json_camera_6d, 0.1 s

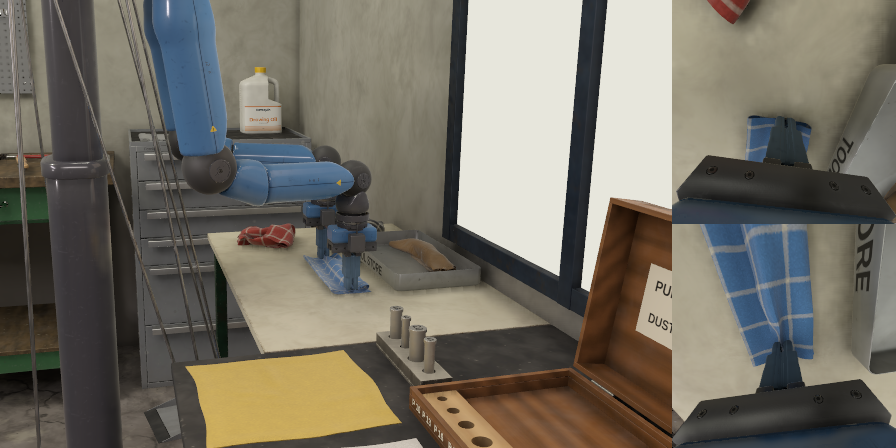R 31 124 1548, -2 98 22, 97 -4 26, 2. L -31 70 1777, -2 97 23, 97 -4 25, 2. Base. Camera 1289, 1 -97 -23
{"right": {"position": [0.031, 0.124, 1.548], "rotation": [-0.258, -0.216, 0.942, 0.966, -0.038, 0.256], "gripper": 0.002}, "left": {"position": [-0.031, 0.070, 1.777], "rotation": [-0.255, -0.226, 0.940, 0.967, -0.037, 0.254], "gripper": 0.002}, "base": [0.000, 0.000, 0.000]}

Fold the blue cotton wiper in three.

{"right": {"position": [0.032, 0.125, 1.549], "rotation": [-0.258, -0.218, 0.941, 0.966, -0.037, 0.256], "gripper": 0.000}, "left": {"position": [-0.031, 0.070, 1.777], "rotation": [-0.255, -0.224, 0.941, 0.967, -0.042, 0.252], "gripper": 0.000}, "base": [0.000, 0.000, 0.000]}
